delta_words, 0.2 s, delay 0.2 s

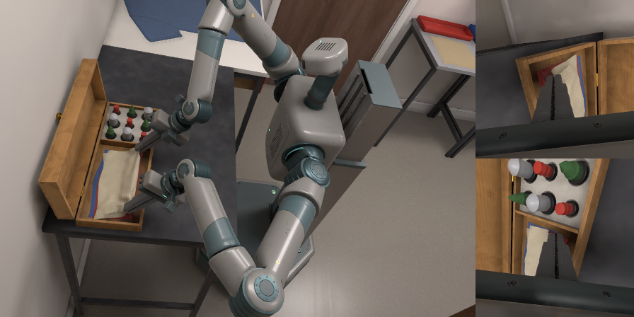R -90 1007 819, -60 80 -2, 80 60 2, 2. L -85 1006 592, -61 79 -1, -79 -61 -2, 2. Base. Camera 1054, 18 76 63, 97 -23 0

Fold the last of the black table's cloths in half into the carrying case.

R up 3 away 1 tipaway 0 open 13 L up 1 tipaway 0 open 13 B500500500
